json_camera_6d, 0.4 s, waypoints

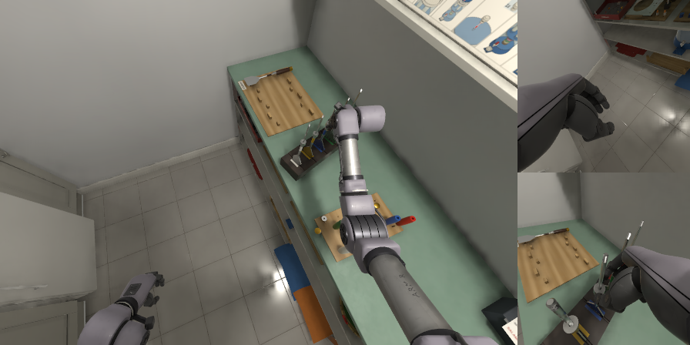R 283 -195 786, -39 22 90, 55 -72 42, 7, tips 14 30 124, 21 59 125, 5 44 63, -12 43 56, -28 41 50. L -339 398 672, 3 62 79, 7 78 -62, 26, tips 15 -26 124, 22 -68 126, 5 -68 126, -11 -40 66, -27 -38 59. Base. Camera 851, 0 -44 -90
{"right": {"position": [0.283, -0.195, 0.786], "rotation": [-0.739, -0.655, -0.159, 0.552, -0.723, 0.415], "gripper": 0.007, "thumb": [0.014, 0.030, 0.124], "index": [0.021, 0.059, 0.125], "middle": [0.005, 0.044, 0.063], "ring": [-0.012, 0.043, 0.056], "little": [-0.028, 0.041, 0.050]}, "left": {"position": [-0.339, 0.398, 0.672], "rotation": [0.997, -0.070, 0.021, 0.068, 0.784, -0.616], "gripper": 0.026, "thumb": [0.015, -0.026, 0.124], "index": [0.022, -0.068, 0.126], "middle": [0.005, -0.068, 0.126], "ring": [-0.011, -0.040, 0.066], "little": [-0.027, -0.038, 0.059]}, "base": [0.000, 0.000, 0.000]}

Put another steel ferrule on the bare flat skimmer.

{"right": {"position": [0.283, -0.190, 0.797], "rotation": [-0.738, -0.656, -0.159, 0.553, -0.723, 0.413], "gripper": 0.000, "thumb": [0.015, 0.033, 0.123], "index": [0.021, 0.056, 0.124], "middle": [0.005, 0.045, 0.063], "ring": [-0.012, 0.042, 0.056], "little": [-0.027, 0.040, 0.051]}, "left": {"position": [-0.340, 0.397, 0.672], "rotation": [0.997, -0.070, 0.020, 0.068, 0.785, -0.616], "gripper": 0.027, "thumb": [0.015, -0.026, 0.124], "index": [0.023, -0.068, 0.126], "middle": [0.005, -0.068, 0.126], "ring": [-0.012, -0.040, 0.065], "little": [-0.027, -0.038, 0.059]}, "base": [0.000, 0.000, 0.000]}
